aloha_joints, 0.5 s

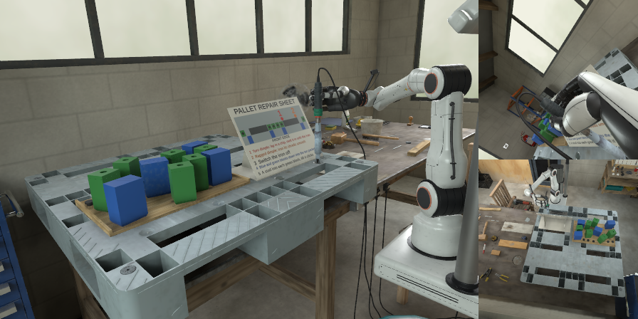R joints 39 0 107 56 113 -56, 539 -24 1266, 0 100 4, 100 0 6, 26, tips 22 45 175, 29 93 177, 6 92 177, -17 91 173, -40 93 155. Torso joints 373. Base. Camera -223 1093 1396, 72 -63 -28, -67 -74 -6
[0.678, 0.004, 1.870, 0.975, 1.979, -0.976, 0.19, 0.022, 0.045, 0.175, 0.029, 0.093, 0.177, 0.006, 0.092, 0.177, -0.017, 0.091, 0.173, -0.040, 0.093, 0.155, 0.373, 0.000, 0.000, 0.000]

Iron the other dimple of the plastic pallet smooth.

[0.668, 0.006, 1.881, 0.983, 1.965, -0.982, 0.08, 0.025, 0.073, 0.165, 0.029, 0.076, 0.172, 0.006, 0.086, 0.175, -0.017, 0.088, 0.172, -0.040, 0.093, 0.155, 0.373, 0.000, 0.000, 0.000]
